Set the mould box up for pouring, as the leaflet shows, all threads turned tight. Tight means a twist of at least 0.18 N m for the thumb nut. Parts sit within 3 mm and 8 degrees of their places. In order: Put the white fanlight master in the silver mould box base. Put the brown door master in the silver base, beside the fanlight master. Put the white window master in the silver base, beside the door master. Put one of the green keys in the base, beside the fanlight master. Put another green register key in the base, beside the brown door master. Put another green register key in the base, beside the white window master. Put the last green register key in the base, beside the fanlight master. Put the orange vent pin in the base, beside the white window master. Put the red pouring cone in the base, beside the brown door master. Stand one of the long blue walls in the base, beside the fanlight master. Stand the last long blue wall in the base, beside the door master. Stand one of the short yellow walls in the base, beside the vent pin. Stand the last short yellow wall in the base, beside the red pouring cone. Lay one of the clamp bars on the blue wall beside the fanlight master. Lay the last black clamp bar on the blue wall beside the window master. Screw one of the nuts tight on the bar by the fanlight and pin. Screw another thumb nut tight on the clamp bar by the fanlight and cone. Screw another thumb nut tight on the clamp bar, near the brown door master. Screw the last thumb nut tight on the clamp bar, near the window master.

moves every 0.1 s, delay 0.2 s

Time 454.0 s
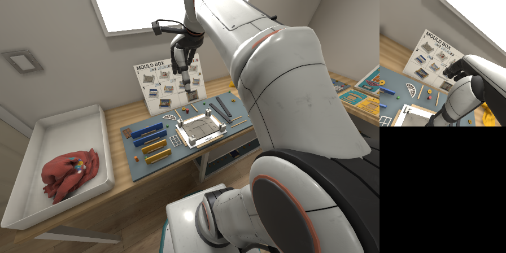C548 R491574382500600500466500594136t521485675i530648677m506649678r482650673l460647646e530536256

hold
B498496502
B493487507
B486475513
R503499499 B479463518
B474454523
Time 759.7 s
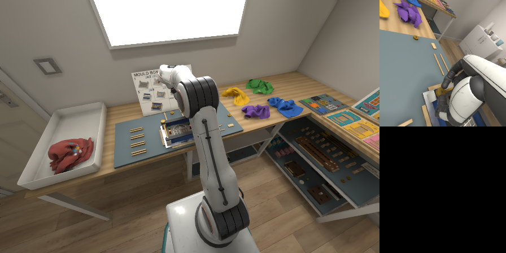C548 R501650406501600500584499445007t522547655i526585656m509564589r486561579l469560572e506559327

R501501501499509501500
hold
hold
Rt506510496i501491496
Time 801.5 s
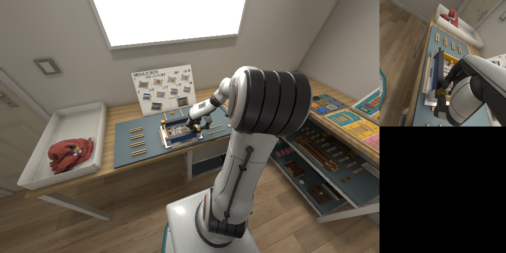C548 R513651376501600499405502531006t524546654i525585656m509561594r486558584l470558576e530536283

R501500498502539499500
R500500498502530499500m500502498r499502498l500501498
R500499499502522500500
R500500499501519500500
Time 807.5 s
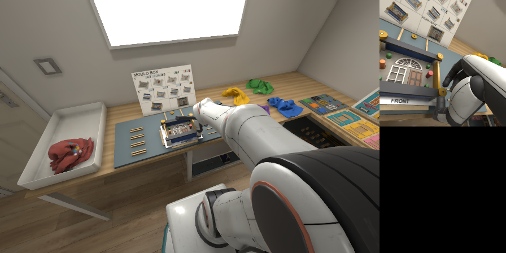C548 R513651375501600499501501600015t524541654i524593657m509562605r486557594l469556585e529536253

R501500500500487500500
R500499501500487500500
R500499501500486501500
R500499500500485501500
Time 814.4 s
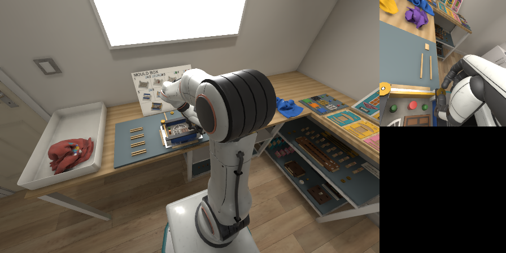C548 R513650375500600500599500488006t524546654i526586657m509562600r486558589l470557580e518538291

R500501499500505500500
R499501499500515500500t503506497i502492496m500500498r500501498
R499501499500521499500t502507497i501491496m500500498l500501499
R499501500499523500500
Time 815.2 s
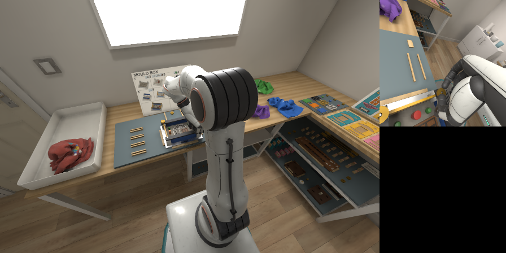C548 R513650375500600500589499455006t523546654i525586657m509563595r486559584l469558576e515541299

Rt504511496i502488494m500500498r500501498l501500499
R499501499500505500500
R499501499500515500500t504512495i502487493m500500498l500500498
R499501499500522500500
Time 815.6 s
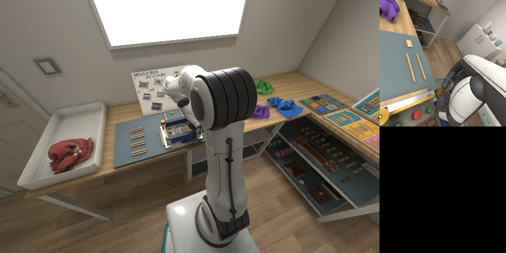C548 R513650375501600500587500450006t524547654i525586657m509563593r486560583l469558575e515541300

R499501499500523501500t504513495i503486493m500500498r500501498l500501499
R499501499500519501500
R499501499499510500500t504514494i503485492l501501499
hold
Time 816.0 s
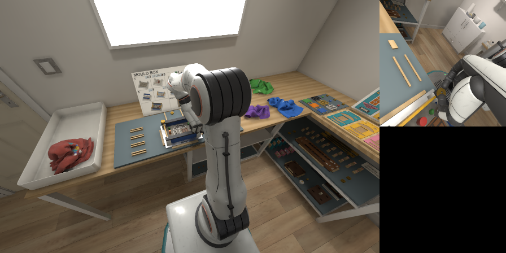C548 R513650375500600500570500429007t523546654i526586657m509563591r486561581l469559574e515543306

Rt505515494i502484492m500501499r500500498l500500499
hold
R499502499500506500500
R499502499500516500500
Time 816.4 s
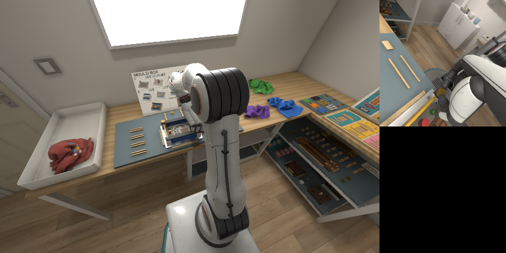C548 R513650375500600500569500427007t523546654i525586657m509564590r486561580l469559573e515544306

R499502499500522500500
R499502500500524500500
R499502500499519501500
R500502500499510501500
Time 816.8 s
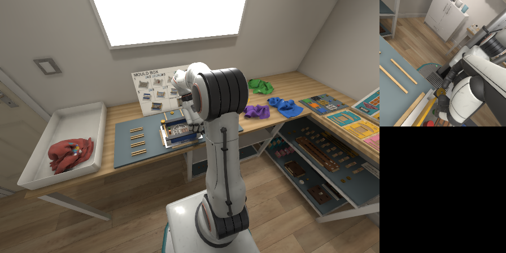C548 R512650375501600500547500412007t522546655i525585656m509564590r486561580l468559573e517545310

hold
hold
R500502500500512500500
R500502500500524500500t507516493i502486494m500500499r499501499
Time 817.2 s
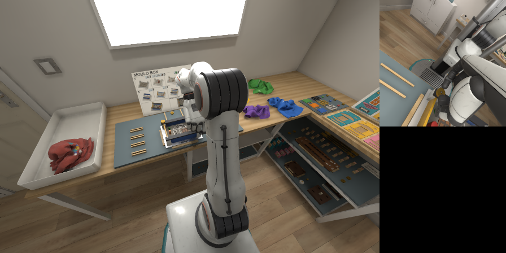C548 R512650375500600500537500407007t522546655i525585656m509564590r486561580l468559573e517546312

R501502501500528500500
R502502501500526500500
R502502501500517501500
R503502500500507501500
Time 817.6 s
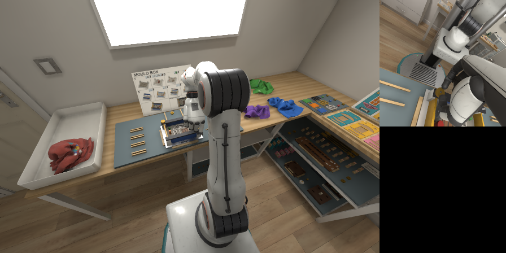C548 R512650375501600500504500400006t520547655i525584656m509564589r485561579l468559572e520547314

hold
Rt509515493
Rt508512495i502490496
Rt503504499i501496499
Rt500499500i500501500
Rt500498500
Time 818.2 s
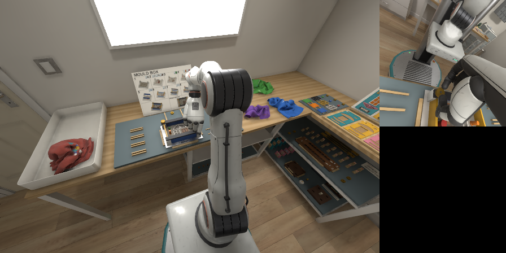C548 R512650375500600500498500400006t521547654i525584656m509564589r485561579l468559572e521547314

Rt500497500i500502500
Rt500497500i500503500
R501500500t500494500i499507500m500499503r500499502l500499502
Rt502496500i499507500m500499508l500500504
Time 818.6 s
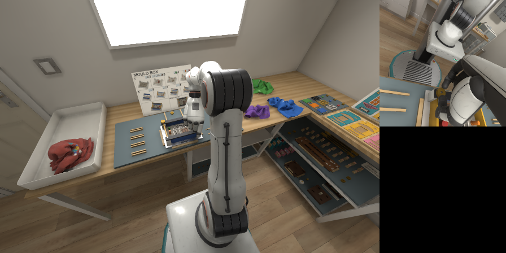C548 R512651375500600500498500400009t521544654i526586656m509564589r485561579l468559572e521547314

Rt503498500m500497510r500497508l501498507
Rm500499510r500498505l501499504
Rm500500508r501496506l502498506
Rt501500500r501497505l502498504
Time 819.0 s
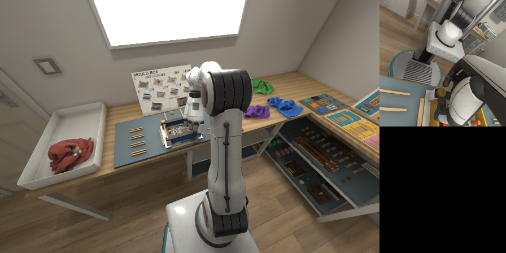C548 R512651375500600500498500400016t523540654i525593656m509561598r485559585l468557578e521547314

Rm499500503l501498504
Rr500500503l500500502
Rm500500501l500500502
R500497499500499500500r499501502
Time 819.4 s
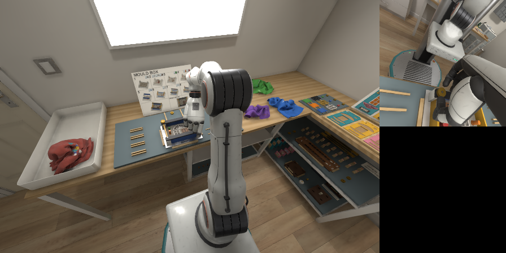C548 R512651375500600500498500400016t524540654i525594656m509562605r487555591l470555583e521547314

R498487501500495500500
R496477504500490500500t500499500r500501502
R493478508500480500500
R490486512500472500500r500501501
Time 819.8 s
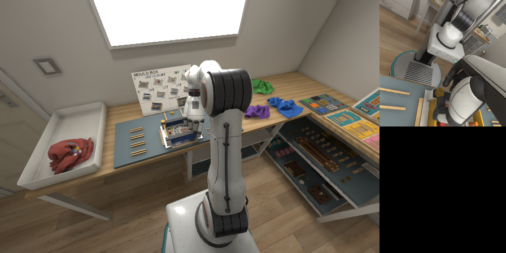C548 R511644377500600500509500400016t524540654i525594656m509562605r486556593l469555585e520547313

R488493514500467499500
R488498514500466499500
R487499515500466499500
R488499515500467500500
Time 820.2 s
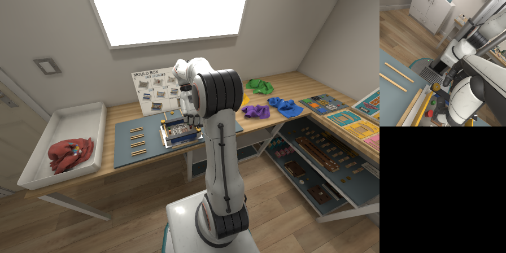C548 R506642383500600499555500417017t524539654i525594656m509562605r486557594l470555585e514548314

R488499514500467500500
R489500514501466500500
R488499514501467500500
R488499514501467500500
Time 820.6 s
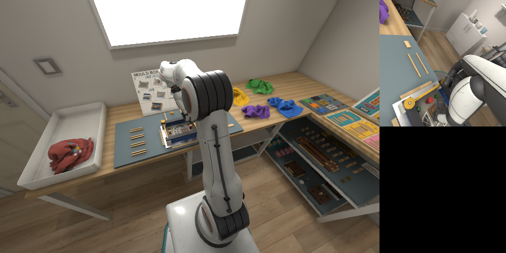C548 R501642389500600499589499454017t524539654i525594656m509562605r486557594l470555585e510548312

R489499515501466500500
R489499514501466500500
R489498514501467500500
R488499514502467500500
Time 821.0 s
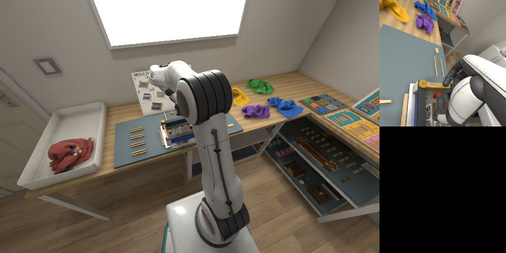C548 R496642395501600498600499496017t524539654i525594656m509562605r486557594l470555585e508545306

R489499514502467501500
R489499513501467501500
R489499514501467501500
R489499514501467501500
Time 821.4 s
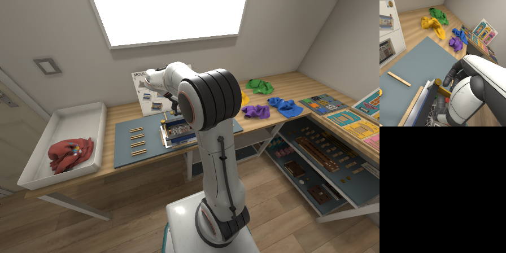C548 R490642403502600498586500551017t524539654i525594656m509562605r486557594l470555585e511542299

R490498514501467501500
R489498514501467502500
R489499514502467502500
R490499514502467502500
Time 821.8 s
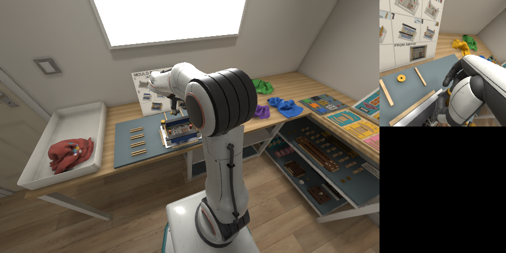C548 R484642409502600499551500586017t524539654i525594656m509562605r486557594l470555585e514539294

R490499514501467502500
R490498514501468502500
R492498512501473502500
R493499510501477502500
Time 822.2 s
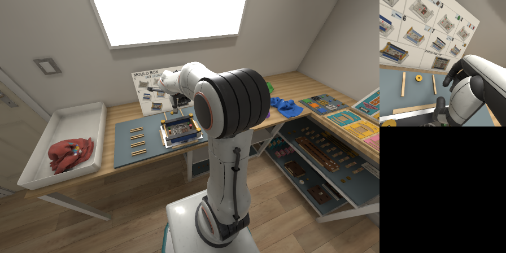C548 R480642414502600499510501599017t524539654i525594656m509562605r486557594l470555585e518539293

R494499509501480502500
R495499509501480502500
R495499509501480502500
R494499509500480502500
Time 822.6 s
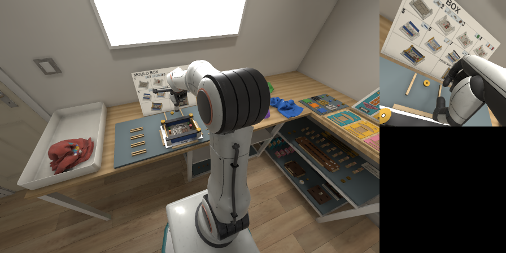C548 R477642419502600500477500597017t524539654i525594656m509562605r486557594l470555585e519540297

R494498509500480502500
R494499510500479502500
R493499510500479502500
R492499511500476502500
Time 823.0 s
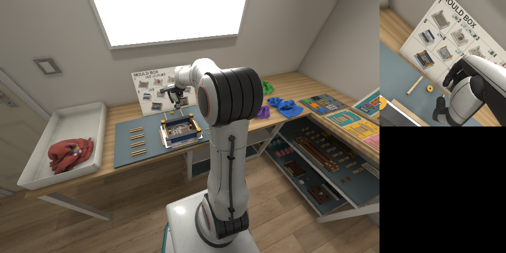C548 R474642424502600501445500583017t524539654i525594656m509562605r486557594l470555585e519542303

R491501512500473502500
R490508513500471502500
R491522512499474502500
R494532509499480502500
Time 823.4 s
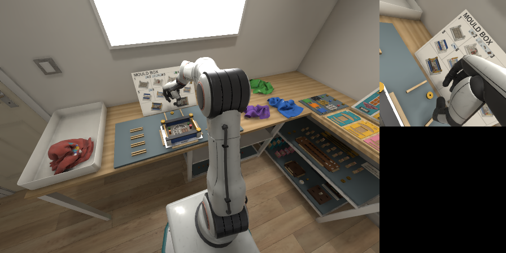C548 R470644429502600501419500559017t524539654i525594656m509562605r486557594l470555585e518549316

R497533504499490502500
R500524500
R501511499
R501503499
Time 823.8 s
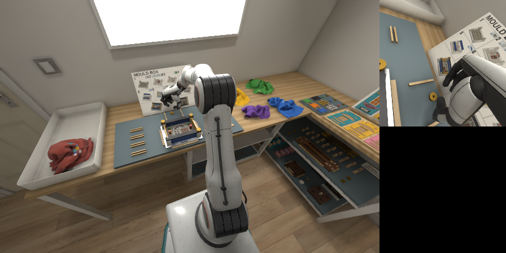C548 R468657431500600500410500543017t524539654i525594656m509562605r486557594l470555585e518556326

hold
hold
R500505499501500500500
R500512499
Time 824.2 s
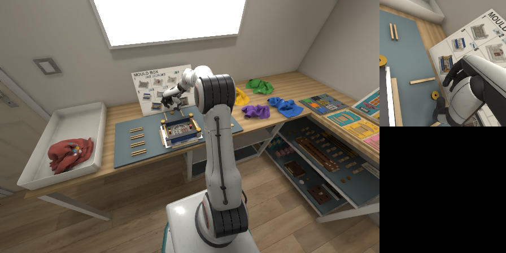C548 R468658431500600500410500543017t524539654i525594656m509562605r486557594l470555585e518556326

R499518499
R500520499
R500518499
R501512499
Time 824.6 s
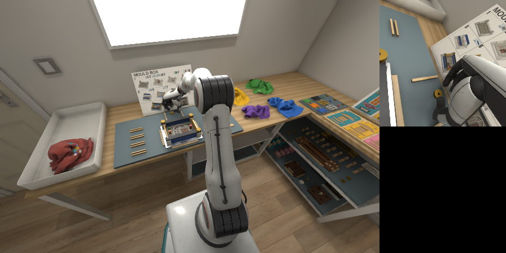C548 R468666431500600501410500543017t524539654i525594656m509562605r486557594l470555585e517558328

R501505499
R500501499
Ri499500501
hold
